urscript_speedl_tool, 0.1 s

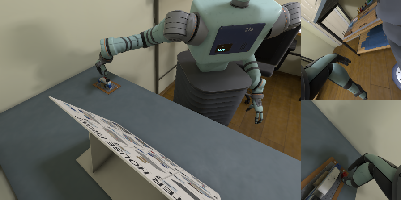R -278 442 692, 0 100 0, -78 0 63, 12, tips 13 22 104, 13 57 105, 5 37 63. L 601 715 595, 0 100 1, -12 -1 99, 81, tips 13 10 103, 18 -89 104, 3 -90 105. Base. Camera 1286, -3 68 73, 100 4 0

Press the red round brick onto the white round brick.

speedl(in_tool([0.003, -0.012, 0.024, 0.00, 0.00, 0.00]), a=5) # right
rq_move(229) # right
set_thumb([0.000, 0.023, -0.004]) # right
set_index([0.000, -0.026, -0.001]) # right
set_middle([0.000, 0.000, 0.000]) # right
speedl(in_tool([0.000, 0.000, 0.000, 0.00, 0.00, 0.00]), a=5) # left
rq_move(0) # left
set_thumb([0.000, 0.000, 0.000]) # left
set_index([0.000, 0.000, 0.000]) # left
set_middle([0.000, 0.000, 0.000]) # left
set_base([0.000, 0.000, 0.00])
